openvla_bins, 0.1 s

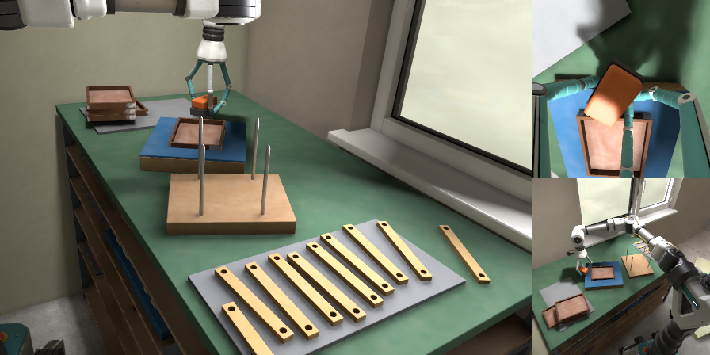R -171 -194 1320, -12 91 41, 88 29 -37, 37, tips 0 -40 198, 7 16 194, -4 16 194. Base. Camera 1290, 8 -89 -44

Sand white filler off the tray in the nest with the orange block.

127 128 128 128 128 128 32 128 128 128 128 128 128 128 128 128 128 128 128
